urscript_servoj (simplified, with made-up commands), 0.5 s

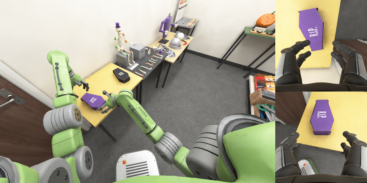R joints -34 -29 80 60 41 -83 91, 487 157 933, 38 59 -71, 84 -54 0, 119, tips 19 -68 146, 18 67 146, -18 68 147, -18 -66 147. L joints 13 19 81 14 63 -154 6, 568 323 998, -4 4 -100, -70 71 5, 60, tips 18 38 147, 18 -38 147, -18 -38 147, -18 38 147. Torso joints 670. Base. Camera 108 -11 1511, 61 -10 -78, -16 -99 0
right: servoj([-0.5879, -0.4979, 1.3948, 1.0548, 0.7182, -1.4496, 1.5829])
right: rq_move(15)
right: set_thumb([0.019, -0.068, 0.146])
right: set_index([0.018, 0.067, 0.146])
right: set_middle([-0.018, 0.068, 0.147])
right: set_ring([-0.018, -0.066, 0.147])
left: servoj([0.2288, 0.3326, 1.4086, 0.2430, 1.0926, -2.6916, 0.1050])
left: rq_move(134)
left: set_thumb([0.018, 0.038, 0.147])
left: set_index([0.018, -0.038, 0.147])
left: set_middle([-0.018, -0.038, 0.147])
left: set_ring([-0.018, 0.038, 0.147])
set_torso([0.670])
set_base([0.000, 0.000, 0.0000])

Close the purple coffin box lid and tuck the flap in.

right: servoj([-0.5851, -0.5055, 1.4113, 1.0595, 0.7276, -1.4711, 1.5920])
right: set_ring([-0.018, -0.067, 0.147])
left: servoj([0.2284, 0.3312, 1.4089, 0.2447, 1.0918, -2.6915, 0.1048])
left: rq_move(112)
left: set_thumb([0.018, 0.043, 0.147])
left: set_index([0.018, -0.043, 0.147])
left: set_middle([-0.018, -0.043, 0.147])
left: set_ring([-0.018, 0.043, 0.147])
set_base([0.000, 0.000, -0.0001])
